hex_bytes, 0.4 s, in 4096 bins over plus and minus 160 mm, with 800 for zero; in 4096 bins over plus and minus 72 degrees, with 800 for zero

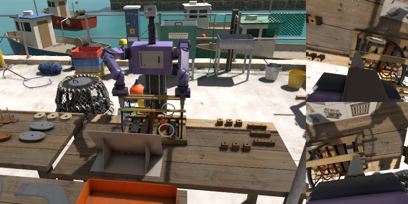R -227 764 1433, 0 100 -1, -99 0 10, 0. L 170 764 1394, 0 100 -1, -99 0 11, 0. Base. Camera 1033, -1 46 89, 100 2 0

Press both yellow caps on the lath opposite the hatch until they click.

80280378D800800800FFF7FB800784800800800FFF800800800
